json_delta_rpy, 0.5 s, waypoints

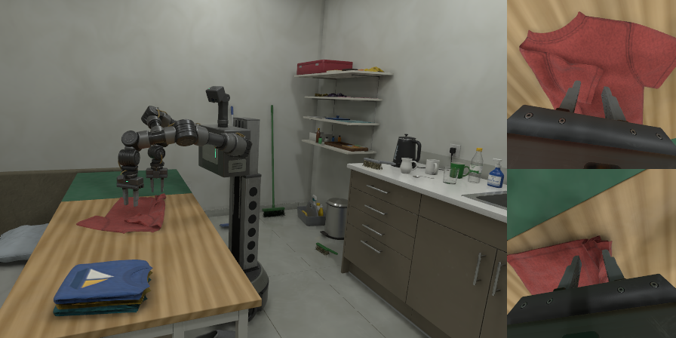R 462 22 59, 0 0 -100, -93 38 0, 40. L 667 304 95, 0 0 -100, 64 -77 0, 40. Base. Camera 998 1833 592, -53 -82 -21, -84 53 4

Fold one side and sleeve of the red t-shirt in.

{"right": {"position": {"x": -15.4, "y": -20.3, "z": 43.7}, "grip": 0.40}, "left": {"position": {"x": -23.8, "y": 43.8, "z": 65.9}, "rotation": {"roll": -0.2, "pitch": 0.1, "yaw": 20.1}, "grip": 0.40}}
